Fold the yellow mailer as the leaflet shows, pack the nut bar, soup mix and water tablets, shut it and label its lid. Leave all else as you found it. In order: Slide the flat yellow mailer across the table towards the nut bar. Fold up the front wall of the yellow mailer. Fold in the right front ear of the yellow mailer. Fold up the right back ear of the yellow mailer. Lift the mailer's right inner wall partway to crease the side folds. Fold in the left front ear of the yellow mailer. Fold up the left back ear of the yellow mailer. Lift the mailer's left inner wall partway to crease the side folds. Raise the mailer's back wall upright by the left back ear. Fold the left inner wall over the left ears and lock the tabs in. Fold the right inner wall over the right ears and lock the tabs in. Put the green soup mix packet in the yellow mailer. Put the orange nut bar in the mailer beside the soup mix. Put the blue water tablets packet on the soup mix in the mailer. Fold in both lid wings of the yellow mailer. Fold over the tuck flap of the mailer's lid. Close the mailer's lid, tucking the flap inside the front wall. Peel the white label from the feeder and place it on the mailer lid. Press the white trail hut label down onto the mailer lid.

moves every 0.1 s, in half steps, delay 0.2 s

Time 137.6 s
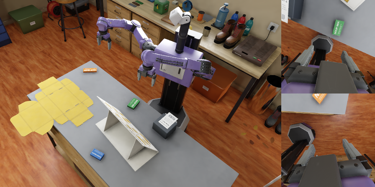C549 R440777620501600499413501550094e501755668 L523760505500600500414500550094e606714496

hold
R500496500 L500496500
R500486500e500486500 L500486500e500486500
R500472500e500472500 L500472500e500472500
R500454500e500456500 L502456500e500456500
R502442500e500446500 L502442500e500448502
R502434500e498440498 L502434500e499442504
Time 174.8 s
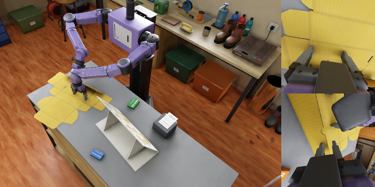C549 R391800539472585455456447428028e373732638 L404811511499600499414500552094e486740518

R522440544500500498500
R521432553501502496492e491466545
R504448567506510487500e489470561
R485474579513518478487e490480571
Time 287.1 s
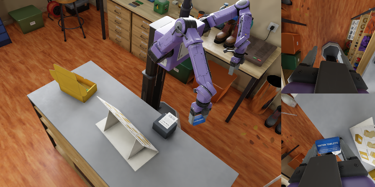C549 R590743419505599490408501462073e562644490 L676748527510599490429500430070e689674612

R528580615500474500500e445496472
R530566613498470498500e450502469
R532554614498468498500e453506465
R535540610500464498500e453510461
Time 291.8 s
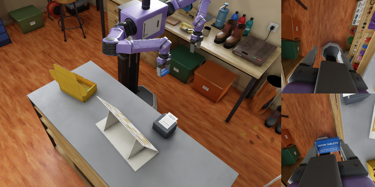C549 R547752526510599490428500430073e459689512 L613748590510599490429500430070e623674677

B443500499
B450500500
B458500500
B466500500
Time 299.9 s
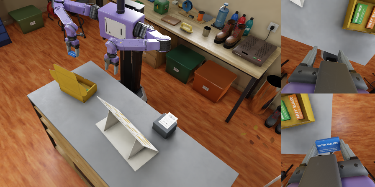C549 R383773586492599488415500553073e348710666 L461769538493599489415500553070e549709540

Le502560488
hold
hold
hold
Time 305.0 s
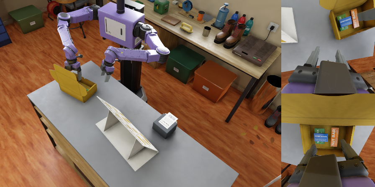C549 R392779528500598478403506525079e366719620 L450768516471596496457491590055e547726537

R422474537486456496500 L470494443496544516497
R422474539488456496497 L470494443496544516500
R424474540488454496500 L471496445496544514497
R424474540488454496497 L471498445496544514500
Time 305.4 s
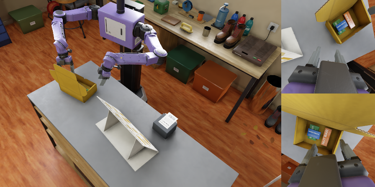C549 R381775534508596472400509502073e358721629 L445767507463593502479490597049e544728536

R426474540486454496500e469522560 L471500447496544514497e451522491
R426474540486454496497e474526553 L471502449496544514500
R426478538486454496500 L470504453496544514497
R427478530486454496497 L472506456498544514500
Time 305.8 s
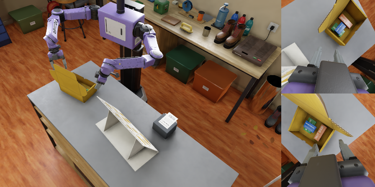C549 R367770541519593468404510472067e351724643 L440766497457590511508491599043e534732533

R435486519486454496500 L474510458496544514497e430514496
R445490504486454496497 L473508460496544516500
R457496490486454498500 L473510460496544516497
R467500479486454498497 L475508462496542514500
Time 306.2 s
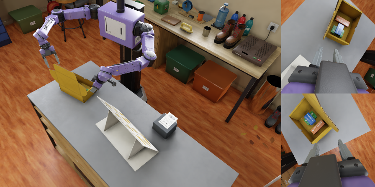C549 R356767545530590467415509447061e349728646 L435768490455587522534494594037e523733533

R472506470486454498500 L482508473499530510500
R475510464486454496497
R476510458486456496500
R479510461488458496497
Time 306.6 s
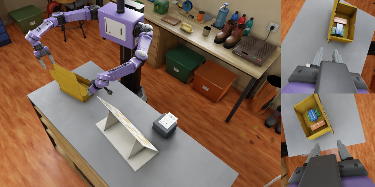C549 R351767542539587469430506429055e352729641 L432769485454584530551498586034e511733534

R488508472490470499500 L502500500498498500497
R494504485494484499497 L502500500
hold
R498498500500500500497 L500498502500500500500
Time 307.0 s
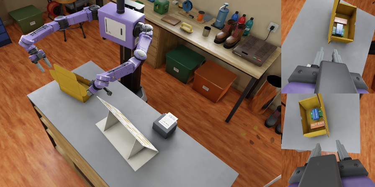C549 R348769536547584473448502415049e360729626 L432769485454584529551498586031e509732534

hold
R500500498500500502497
hold
R500500500500500500497
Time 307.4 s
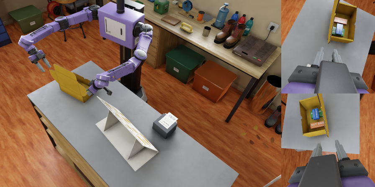C549 R348769536548584473448502414043e362729624 L432769485454584529551498586031e510732534

hold
R500500502500500500497
hold
R502500500500500500497
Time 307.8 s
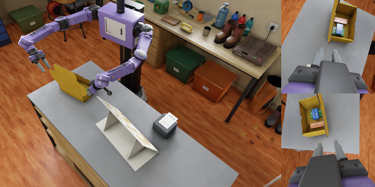C549 R348769536548584473448502414037e362729624 L432769485454584529551498586031e510732534

hold
hold
R520512491500500500494 L482512510500502500494
R537524483500502502500 L463524521
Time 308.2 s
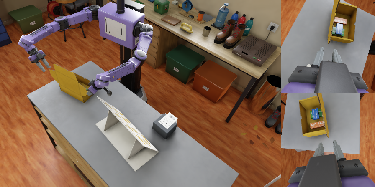C549 R348769536548584473448502414034e362729624 L432769485454584529551498586031e510732534

R548532475500502502494 L449532529498502500494
R544530476 L451530529
R531520482498500500494 L467520519500500502495
R518510490
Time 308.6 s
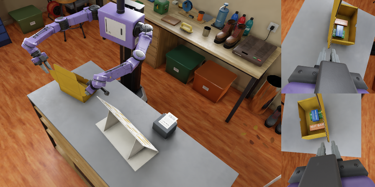C549 R353773533547584473448501415022e361731625 L426773488454584529552499585019e507733534

hold
R500500500500500500494 L500500502500500500495
hold
R500500500500500500497 L500500500500500500497
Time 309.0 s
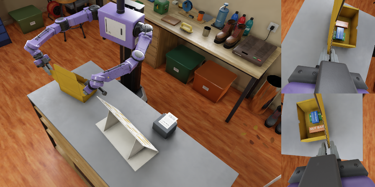C549 R356775531547584472448501415010e362732624 L423775490454584530552499585009e506735535

hold
R500500500500500500497
R500500500
R500500500500504500500 L500500502498498500497
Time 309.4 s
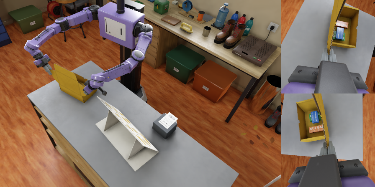C549 R356775531547584472448501415006e362732624 L423775490454584530552499585006e506735535

R505498507498516500500e472510538 L503500508498484500500e543516494
R510498514498532502500 L508500515496468501500e582522490
R517498521496544501500 L511500524496454501500e602526490
R521500523493550503500 L510500530495450503500e604514495
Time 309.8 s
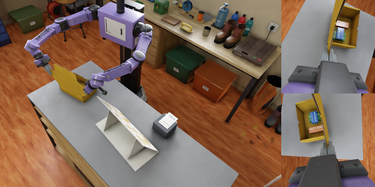C549 R356775531546584470444501417006e361732625 L424775490453584527549499587006e508735535

R523500522494552501500 L510500532497450504500e593510501
R525500520494550501500 L508502529497450506500
R526500518494550499500 L504502529497450506500
R528500516494550501500 L502502531497450506500
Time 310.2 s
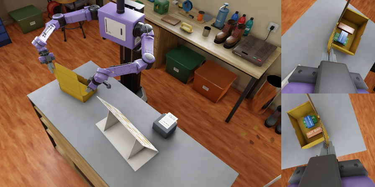C549 R359775535533584456423497436006e352733641 L425775494446584510522503598006e524738533

R529500512494550501500 L499502532497450506500
R529502510494550501500e491492535 L497502532497450506500e534494505
R529502508492550499500 L496504530497450506500e522494503
R529502508492550499500 L494504527497450506500e510496501
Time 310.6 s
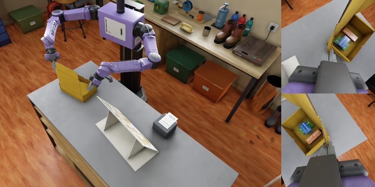C549 R363775538516582445407495465006e348731652 L426775500443581490489505599006e536737534

R529502506492550499500 L492504527497450506500e504498501
R528502504492550499500 L490504527497450506500
R528504502492550499500 L488504525497450506500
R526504500492550499500 L488506525497450506500
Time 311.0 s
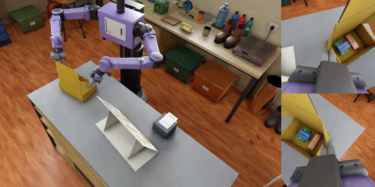C549 R368776539500579439400495493006e347730654 L425776504445579472461505592006e538737535

R527504498492550497500 L487506522499450508500
R525502495492550497500 L485506520499450508500e460504494
R525502494492550497500 L483506520499450508500e450510495
R525502494492550499500 L483506518499450508500
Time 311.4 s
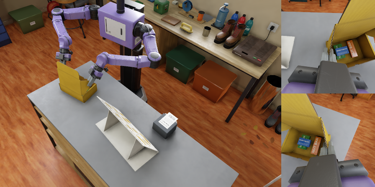C549 R372777540483576438403497522006e348728651 L424776508452576457436503577006e534736534

R523502491492550499500 L481506518499448508500
R523504491490548499500e523502441 L482506516497450510500
R521510495484540502500e518512456 L488512516490460513500e454504499
R518516503477528509500e512522475 L496518516480474515500e475520503
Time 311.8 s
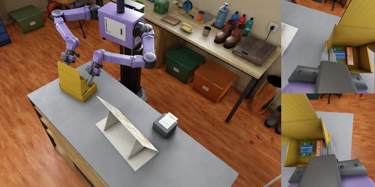C549 R376777539469574441411500546006e350728645 L421777511461574445419500558006e527737533

R515522510467514518500e503530494 L502526516471486520500e497532506
R512528514462506523500e499538506 L508532517464494523500
R512532514460502525500e501546506 L508536515460498525500
R510536514460500525500 L508540513458500524500
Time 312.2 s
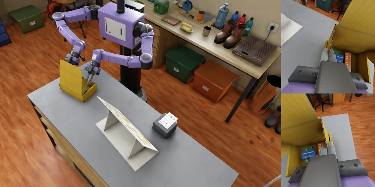C549 R379780540456563437419503559006e352731640 L421779514463563432411497545006e522739533

R508536511460500527500 L506540511458500522500
R506536511460500525500 L507540509461500521500
R505526507471500518500 L503530507472500514500
hold
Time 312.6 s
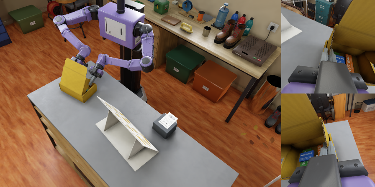C549 R381786542447537424419505558006e353741641 L422786517455537418411494546006e524748535

hold
hold
L500502498
hold
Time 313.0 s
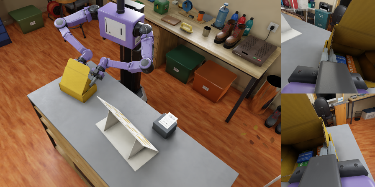C549 R381788543446529421419506558006e353743640 L422788518454529416412494546006e524751536

R500498500502496502504 L500502498498502498500
R500498502505490507500 L503502496497504495500
R499500504505488509500 L505502497497506493500
R501500508 L505502495495508493500
R509500522 L505502495495508493500
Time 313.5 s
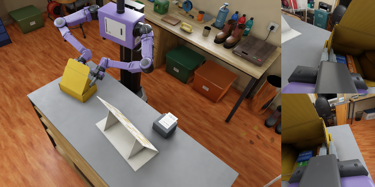C549 R381788543448529420417503556010e353743641 L423788517453529417412495548006e525750536

R518500543502502502500 L505502495495508493500
R508500558505508507507 L505500495497508493500
R477500563510520514500
R450496551518520517504
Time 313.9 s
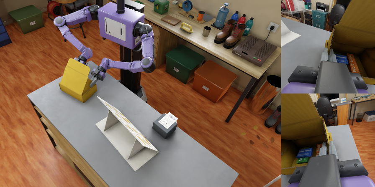C549 R383788548448529420416500554017e352742644 L423788517450529419415500553006e527748535

R442490536522514517500
R447482517528498514500
R457476504531484510500
R462472495534474505505
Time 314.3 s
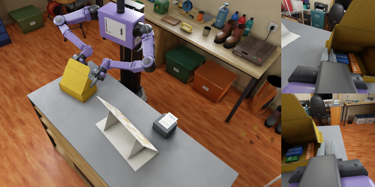C549 R375787556439532427421486560021e350740649 L424788517449529419416501554006e528747535

R469470490534468503500
R471468488534466503500
R474464486534466503500
R478462487534466503506
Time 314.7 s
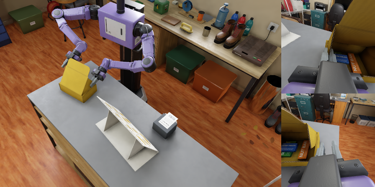C549 R369782554450545426413474542026e347730657 L424788517449529419416501554006e528747535

R480460487534466503500
R484460486534466503504e501462524
R486460486532466503500
R490460486534468503503
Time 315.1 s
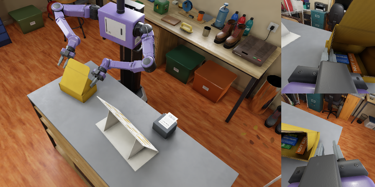C549 R366776552464559428408466519036e346721663 L424788517449529419416501554006e528747535

R490458488534468503500
R494456487534466503504
R496458487534466501500
R500460486534466501504
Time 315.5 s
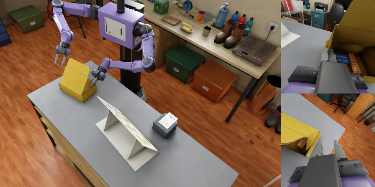C549 R364769550476571434407464495043e347715663 L424788517449529419416501554006e528747535

R502464484534466503500
R511464479534466503500
R520464475534466503500
R531466468534466503505
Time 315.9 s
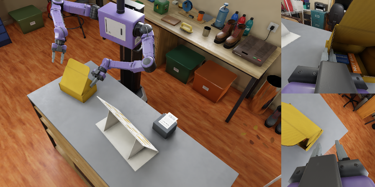C549 R364762547487583446411466471047e349709658 L424788517449529419416501554006e528747535

R540470463534466503500e532478416
R548474458534468503503
R553478457534468501500
R557480456534468503503
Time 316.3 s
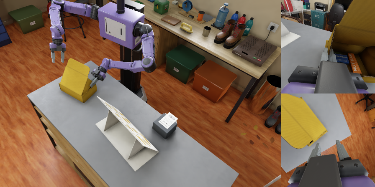C549 R370757542494592461419473448055e354705645 L424788517449529419416501554006e528747535

R557480456532466503500
R559482456532466503500
R560486460532468503500
R570498464532468503500e587512403
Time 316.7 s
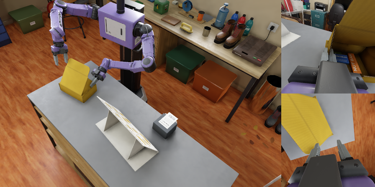C549 R379753534499598479431484429058e364702629 L424788517449529419416501554006e528747535

R583512468532468503500e594522408
R578518475526474502503
R555514484516484500500
hold
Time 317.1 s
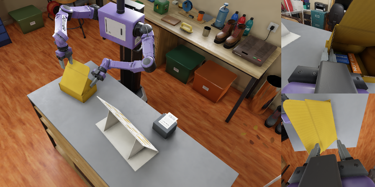C549 R390754529500600495444496417058e375704617 L424788517449529419416501554006e528747535

R504502499502498500500
hold
hold
hold
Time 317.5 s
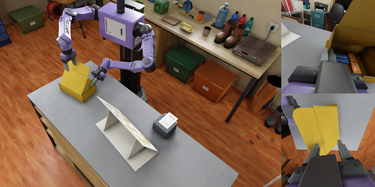C549 R395755528500600500448500415061e382706611 L424788517449529419416501554006e528747535

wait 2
R506514517500502500500
R514528530
R519540539
R517542535
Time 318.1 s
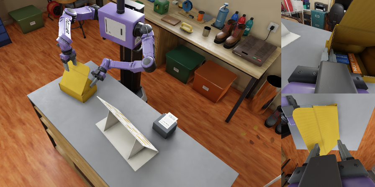C549 R395755528500600500448500415061e382705611 L424788517449529419416501554006e528747535

R516546529500500500500
R513548524e474516512
R510552516
R503550505500500500496
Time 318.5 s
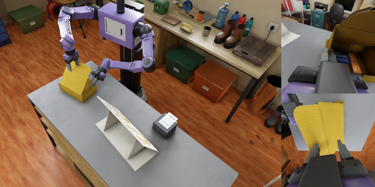C549 R398762534500600500447500415061e376705616 L424788517449529419416501554006e528747535

R498548498496500501500
R495540493493500505494
R493530491482500512500
R493520491475500519494
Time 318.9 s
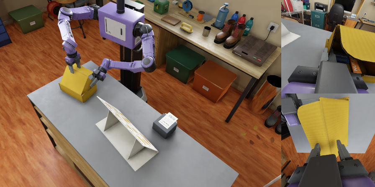C549 R399769535500600499447500415052e374708616 L424788517449529419416501554006e528747535

R493512491467500521500
R493508491464500523494e478486527
R493506491464500523500e478488527
R493506491464500523494
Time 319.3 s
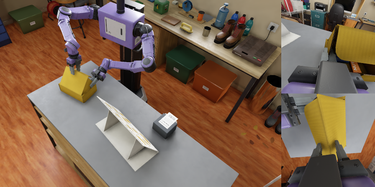C549 R398772534491599486447483417041e370706620 L424788516449529419416501554006e528747535

R493506491464500523500
R493506491464500523494
R495504491465500521500
R495504493467500519494
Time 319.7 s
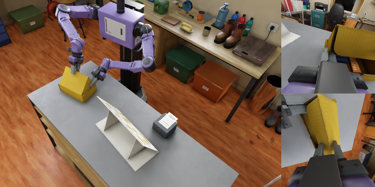C549 R397772533479592466451460422030e368704623 L424788516449529419416501554006e528747535

R497502495476500515500
R498504498487500508497
Re498506500
R500502500500500500494
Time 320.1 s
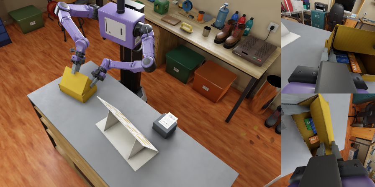C549 R396772532470582451457442431023e368702625 L424788517449529419416501554006e528747535

hold
R500504500
hold
hold
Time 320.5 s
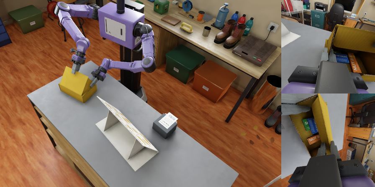C549 R396772532469581450457441432019e367702625 L424788517449529419416501554006e528747535

L500500500500500500504
hold
hold
hold
L500500502
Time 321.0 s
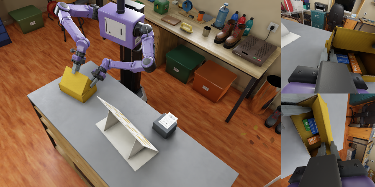C549 R396772532469581450457441431019e367702625 L424788517449529419416501554010e528747535

L501500504
L506500511500500500504
L516500527
R500504500500500502500 L529500538500498498500
R504512503489500506500 L542500528497492493500e514502502
R507524507478498515500 L554502506494484487505e514502502
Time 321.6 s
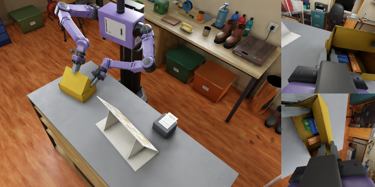C549 R396773532469581450457441431019e367702625 L425788518449529419416501554014e528748535

R510532512469498520500 L563502483490476482500e514506504
R512538514465498521500 L565500469493474479500e520508505
R510542518464500523500 L557486454505482480500
R512542516462500523500 L539470451522494485500
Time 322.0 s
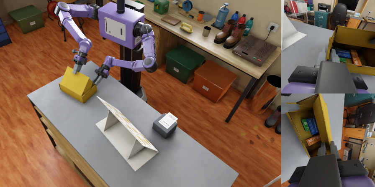C549 R397775533463571440463430439018e368703624 L434788521458529414412509546019e531749536

R510544516462500523500 L527456451536504489500
R508542513467498519510e512546469 L523452455542508490500
R508534511487498508500 L522450457544508490500
R505524509511498494512 L520450458544508490500
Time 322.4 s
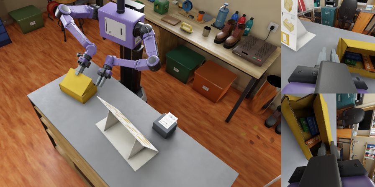C549 R399781536456554429471416454018e369706621 L440784514465540415411512543019e538743536

R505516507531500482500 L521452469544508490500
R503512507540500477507 L523456481544508490500
R505508507542500476500e492482517 L526462502542506488500
R505506509542500476506e490488517 L529466520541504484503
